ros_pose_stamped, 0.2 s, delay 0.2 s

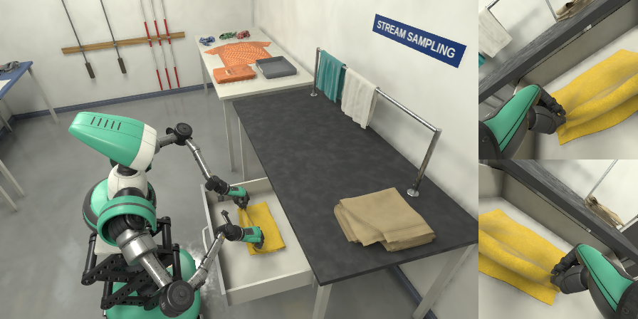R 553 -156 693, 17 10 -98, 98 2 17, 0, tips 16 37 125, 21 50 126, 4 50 124, -12 47 122, -28 49 109. L 554 66 693, 18 -11 -98, -98 1 -18, 0, tips 16 -38 125, 22 -50 126, 3 -49 124, -12 -47 122, -28 -49 109. Base. Camera 358 -959 1830, 15 77 -62, 97 -24 -7
right_pose: {position: {x: 0.5526, y: -0.1564, z: 0.6931}, orientation: {x: 0.694, y: 0.713, z: 0.096, w: 0.026}}
right_gripper: {position: 0.0000}
right_thumb: {thumb_x: 0.0161, thumb_y: 0.0371, thumb_z: 0.1246}
right_index: {index_x: 0.0211, index_y: 0.0500, index_z: 0.1256}
right_middle: {middle_x: 0.0037, middle_y: 0.0499, middle_z: 0.1235}
right_ring: {ring_x: -0.0121, ring_y: 0.0474, ring_z: 0.1221}
right_little: {little_x: -0.0275, little_y: 0.0493, little_z: 0.1089}
left_pose: {position: {x: 0.5544, y: 0.0664, z: 0.6931}, orientation: {x: -0.695, y: 0.711, z: -0.101, w: 0.026}}
left_gripper: {position: 0.0000}
left_thumb: {thumb_x: 0.0155, thumb_y: -0.0376, thumb_z: 0.1246}
left_index: {index_x: 0.0217, index_y: -0.0503, index_z: 0.1257}
left_middle: {middle_x: 0.0028, middle_y: -0.0489, middle_z: 0.1244}
left_ring: {ring_x: -0.0122, ring_y: -0.0467, ring_z: 0.1220}
left_little: {little_x: -0.0280, little_y: -0.0492, little_z: 0.1090}
base: {forward: 0.0000, left: 0.0000, turn_left: 0.000}

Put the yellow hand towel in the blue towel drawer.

right_pose: {position: {x: 0.5266, y: -0.1548, z: 0.6734}, orientation: {x: 0.698, y: 0.710, z: 0.085, w: 0.017}}
right_thumb: {thumb_x: 0.0208, thumb_y: 0.0783, thumb_z: 0.1012}
right_index: {index_x: 0.0183, index_y: 0.0252, index_z: 0.1126}
right_middle: {middle_x: 0.0046, middle_y: 0.0426, middle_z: 0.1195}
left_pose: {position: {x: 0.5301, y: 0.0684, z: 0.6739}, orientation: {x: -0.692, y: 0.716, z: -0.091, w: 0.017}}
left_thumb: {thumb_x: 0.0213, thumb_y: -0.0788, thumb_z: 0.1005}
left_index: {index_x: 0.0179, index_y: -0.0250, index_z: 0.1126}
left_middle: {middle_x: 0.0049, middle_y: -0.0396, middle_z: 0.1190}
left_ring: {ring_x: -0.0122, ring_y: -0.0466, ring_z: 0.1220}
left_little: {little_x: -0.0275, little_y: -0.0494, little_z: 0.1090}
